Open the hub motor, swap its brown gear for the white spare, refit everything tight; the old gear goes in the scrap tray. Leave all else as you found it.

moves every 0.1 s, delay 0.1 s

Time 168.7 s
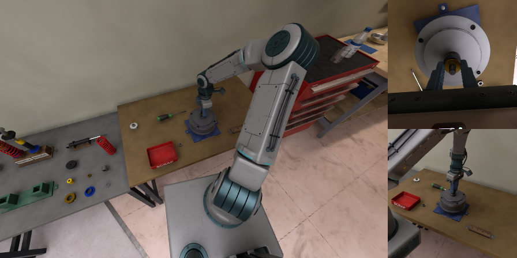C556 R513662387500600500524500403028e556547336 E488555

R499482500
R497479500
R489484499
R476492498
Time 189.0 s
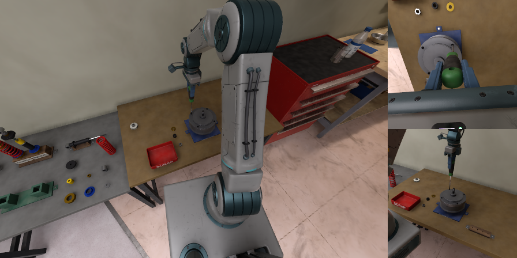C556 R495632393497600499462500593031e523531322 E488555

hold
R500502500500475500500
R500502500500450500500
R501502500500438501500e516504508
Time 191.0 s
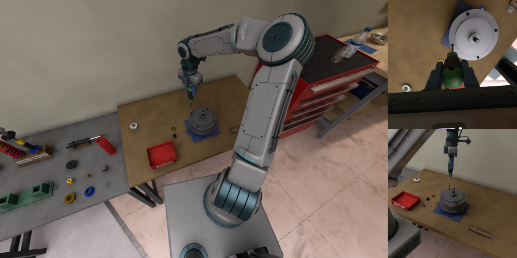C556 R495632394503600503587499450031e550542333 E488555

R500502500500441502500
R500501500500462501500
R499501500500485501500
hold
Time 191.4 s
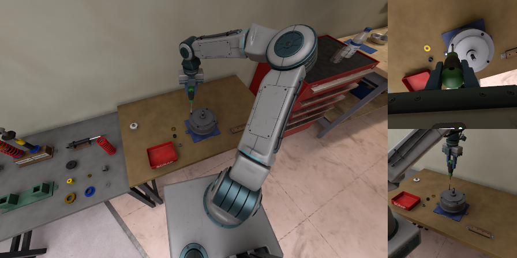C556 R495632394500600504599499515031e558548336 E488555

hold
R500496500500525501500
R500492500499549501500
R500492499499561500500e480482489
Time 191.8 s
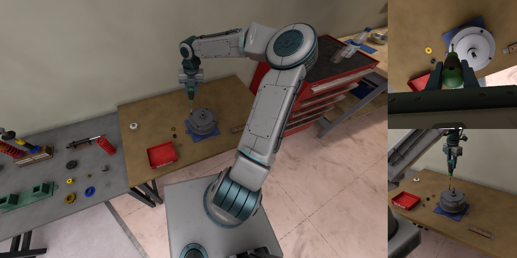C556 R495631394500600503600500493031e557547335 E488555

R500498499499562499500e479486491
R500501500500562499500
R501500500500562499500
R500499500500563499500
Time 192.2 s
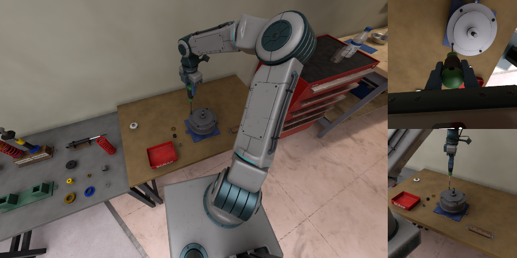C556 R495630393503600502558500419031e549540331 E488555

R501499500499563500500e483492496
R500500500499562500500
R500500500500562500500
R499500499500562499500
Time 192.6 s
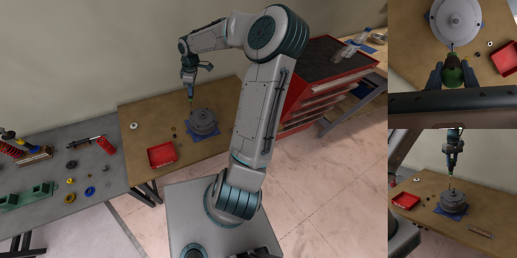C556 R496630393503600499473500404031e541537329 E488555

R499499499500562500500
R500500500499563500500e488496496
R500500500499563500500
R500500500499562500500
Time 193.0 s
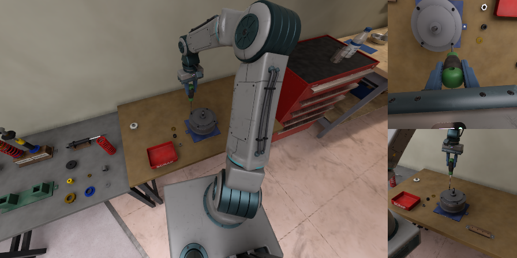C556 R495630393501600497408500462031e534534326 E488555

R499499500500562500500
R500499500500562500500
R499500500500562499500e488496494
R499500500500562499500
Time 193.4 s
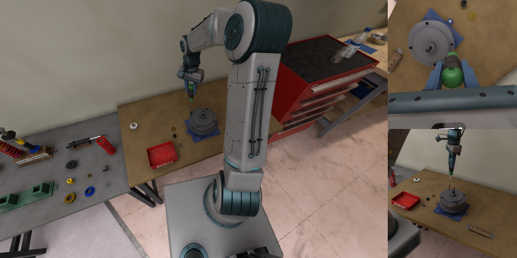C556 R495630393498600497412500548031e528532324 E488555

R499500500500562500500
R500501500500563500500
R500503500500559500500
R500505500500538500500
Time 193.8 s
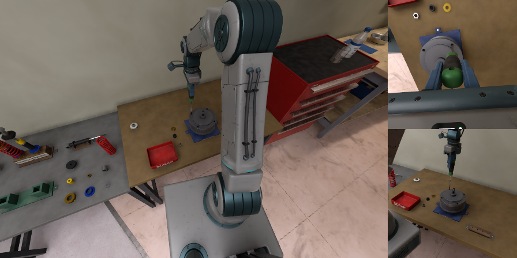C556 R495631393497600499482500598031e523531322 E488555

R500505500500511500500
R501504500500477500500
R501502500500452501500e515503507
R501502500500439501500
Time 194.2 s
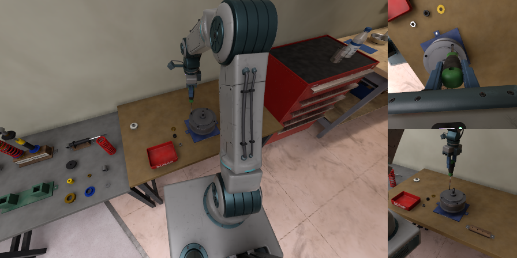C556 R495632393497600499482500598031e521531322 E488555

R501502500501437500500
R500502500501436500500
R501502501501436500500
R501502501500436501500
